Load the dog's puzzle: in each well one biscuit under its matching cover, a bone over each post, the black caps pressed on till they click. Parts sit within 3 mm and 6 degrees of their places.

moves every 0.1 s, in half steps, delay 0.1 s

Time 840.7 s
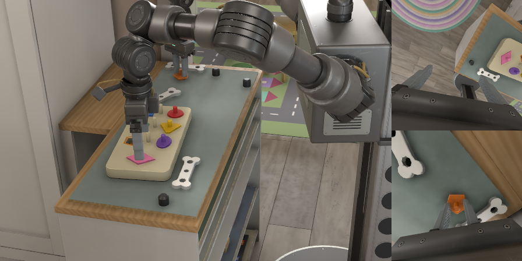C530 R482746774500600500434500575031e537654788 L461691566500600500505500600110e516613537

hold
hold
hold
hold
R502478500
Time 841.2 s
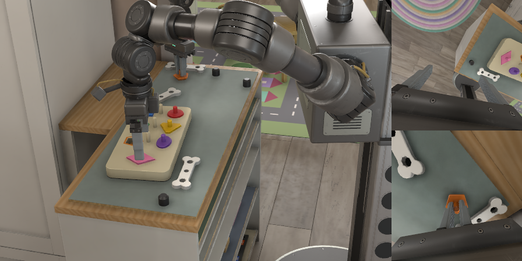C530 R482746774500600500434500575013e537654788 L461690566500600500505500600110e516613537

R499454496500498500500
R492426475500494500500
R485414450502488500500
R476420419502486500500
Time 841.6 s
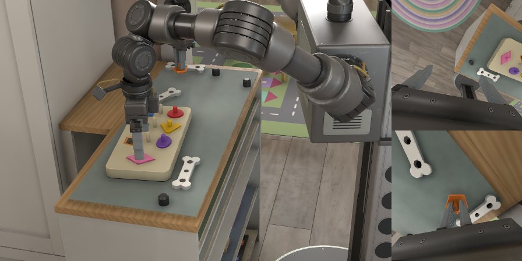C530 R481737771500600500433500574013e538651788 L461690567500600500505500600110e516613537

R470440402500486500500
R465460389500486498500e445462445
R465470387500484498500e441462437
R464476383500484500500e438456426
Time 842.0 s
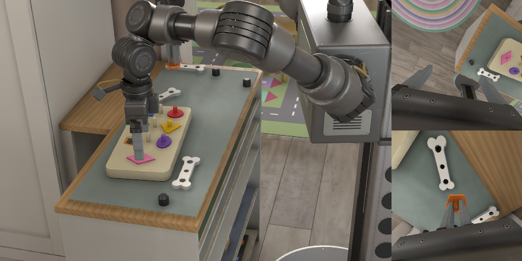C530 R476726753500600500426500567013e530642780 L461691566500600500505500600110e516613537

R466480383498486500500e442460425
R464484383498486500500
R464486383498486500500
R464490383500484500500
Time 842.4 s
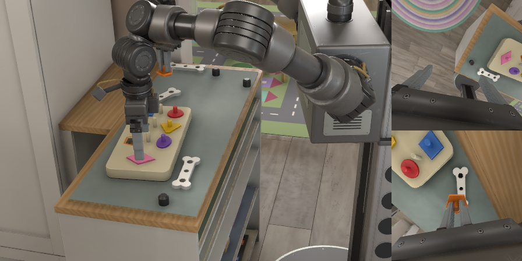C530 R469722730500600500419500559013e518635766 L461690566500600500505500600110e516613537

R463492381500484500500
R464494383500486500500
R464494383498486500500
R464496383498486500500
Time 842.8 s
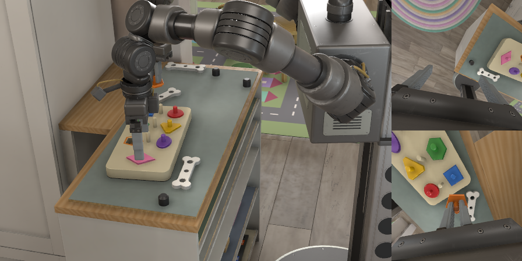C530 R462720707501600501414500551013e507634748 L461691566500600500505500600110e516613537

R463498381500484502500
R463498381500486502500
R463500381500484502500e474502381
R466506383498486500500
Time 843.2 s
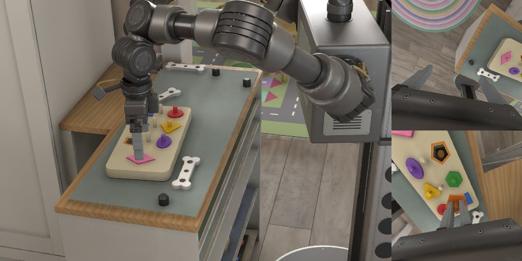C530 R455720685500600500409500542013e500634728 L461690566500600500505500600110e516613537

R464516385500484500500
R466538393500486500500
R471558406500486502500
R480568437498488502500
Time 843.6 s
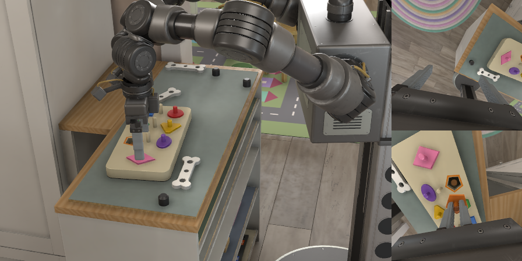C530 R449725663501600501406501533013e496638703 L461690566500600500505500600110e516613537

R491564467
R496540493500496500500
R500518500
hold
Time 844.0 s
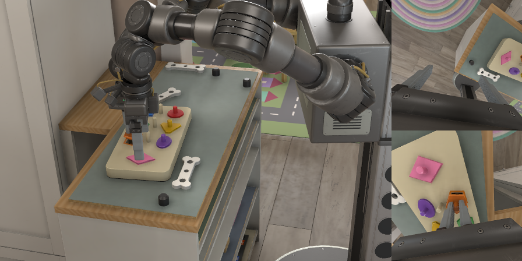C530 R447735657500600500404500528013e494647694 L461690566500600500505500600110e516613537

hold
hold
hold
hold
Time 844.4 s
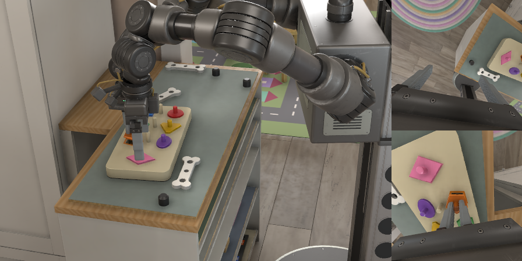C530 R447735656500600500404500528013e494648693 L461691566500600500505500600110e516613537

R500498502
R500498502
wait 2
R500510500
R500520500
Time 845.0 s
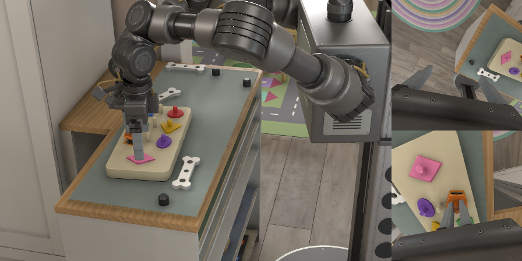C530 R447735657500600500404500528013e494647694 L461690566500600500505500600110e516613537

R500524500
R500520500
R500514500
R500510500
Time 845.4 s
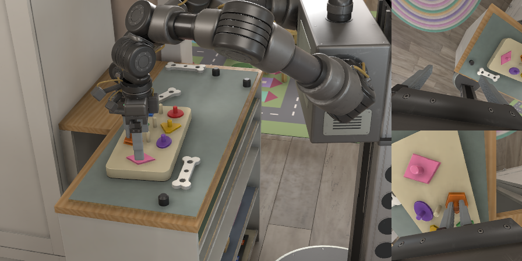C530 R446739657501600500404500528013e494650694 L461691566500600500505500600110e516613537

R500506500
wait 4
R500502500
hold
hold
R502502500500500500518
hold
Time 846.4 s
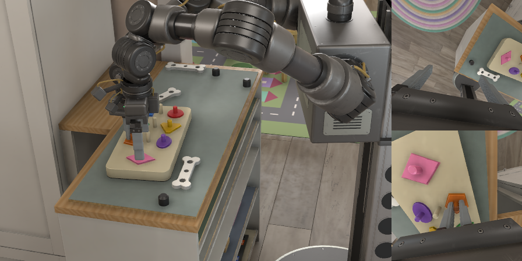C530 R446740657500600500404500528013e493651694 L461690566500600500505500600110e516613537

hold
hold
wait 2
R500470500500500500508
R503442495
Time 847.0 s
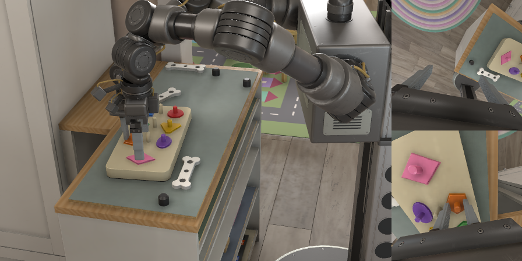C530 R447740657500600500404500528031e493651694 L461690566500600500505500600110e516613537

R527422474
R556430449500498500500
R580456427
R591486419500496500500
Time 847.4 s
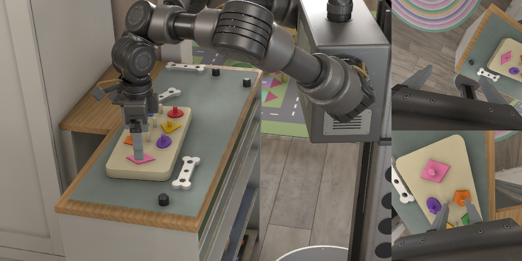C530 R451728652500600500404500528039e496642693 L461690566500600500505500600110e516613537

R594512416
R592526416500496500500
R591540419
R587550421500496500500
